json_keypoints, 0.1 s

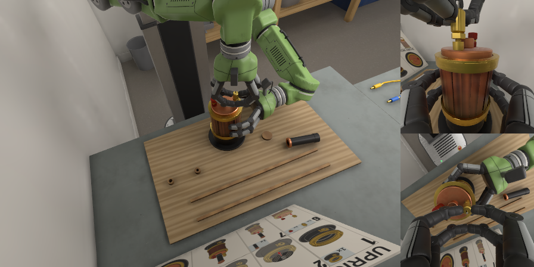R 518 15 187, 0 -1 -100, 48 88 -1, 10, tips 18 -13 131, 18 13 131, -18 6 130, -18 -6 130. L 490 -1 100, 0 -100 -4, -100 0 0, 79, tips 18 45 146, 18 -50 147, -18 -50 146, -18 45 146. Base. Camera 880 -155 620, -58 10 -81, 35 93 -13
{"right": {"points": [518.4, 16.5, 307.4, 511.2, 2.2, 187.5, 525.6, 28.8, 187.3], "thumb": [18.1, -13.0, 131.1], "index": [18.4, 13.2, 131.2], "middle": [-18.4, 6.2, 129.7], "ring": [-18.4, -5.6, 130.0]}, "left": {"points": [490.7, 119.1, 104.6, 440.9, -0.6, 99.7, 539.9, -0.9, 99.6], "thumb": [18.5, 45.4, 146.1], "index": [18.4, -49.6, 146.9], "middle": [-18.4, -49.6, 146.4], "ring": [-18.4, 45.4, 146.3]}, "base": [0.0, 0.0, 0.000]}

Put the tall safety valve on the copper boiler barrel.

{"right": {"points": [512.4, 9.0, 307.7, 503.2, 2.9, 187.8, 520.3, 13.2, 187.6], "thumb": [18.1, -8.7, 128.1], "index": [18.4, 5.5, 127.6], "middle": [-18.4, 1.2, 126.9], "ring": [-18.4, -0.7, 127.2]}, "left": {"points": [490.8, 119.4, 104.8, 448.3, -0.3, 99.8, 532.4, -0.6, 99.7], "thumb": [18.4, 14.4, 139.4], "index": [18.4, -0.6, 136.6], "middle": [-18.4, -0.7, 135.3], "ring": [-18.4, -1.6, 132.4]}}
